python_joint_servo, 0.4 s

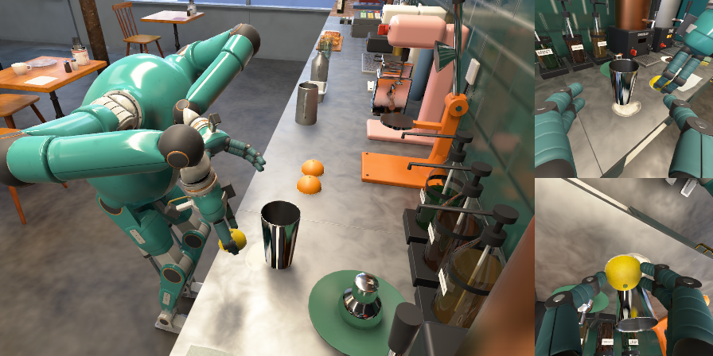R joints -12 103 42 97 -68 81 75, 440 -473 117, 24 19 -95, -47 88 6, 44, tips 0 -32 145, 12 30 146, -12 28 146. L joints 142 6 -93 100 -146 71 24, 410 -314 166, 75 -58 -32, -61 -79 0, 112, tips 0 65 145, 12 -64 146, -12 -64 147. Torso joints 426. Camera 623 -965 611, -18 81 -56, 98 22 1
right.servo_j([-0.214, 1.803, 0.737, 1.687, -1.192, 1.418, 1.305])
right.gripper.move(0.044)
right.move_thumb(0.000, -0.032, 0.145)
right.move_index(0.012, 0.030, 0.146)
right.move_middle(-0.012, 0.028, 0.146)
left.servo_j([2.475, 0.112, -1.621, 1.748, -2.543, 1.237, 0.419])
left.gripper.move(0.112)
left.move_thumb(0.000, 0.065, 0.145)
left.move_index(0.012, -0.064, 0.146)
left.move_middle(-0.012, -0.064, 0.147)
torso.move(0.426)

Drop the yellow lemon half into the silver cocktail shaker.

right.servo_j([-0.158, 1.964, 0.751, 1.562, -1.046, 1.415, 1.312])
right.gripper.move(0.029)
right.move_thumb(0.000, -0.020, 0.142)
right.move_index(0.012, 0.021, 0.144)
right.move_middle(-0.012, 0.020, 0.144)
left.servo_j([2.474, 0.112, -1.622, 1.749, -2.543, 1.237, 0.419])
left.move_index(0.012, -0.065, 0.146)
left.move_middle(-0.012, -0.064, 0.146)
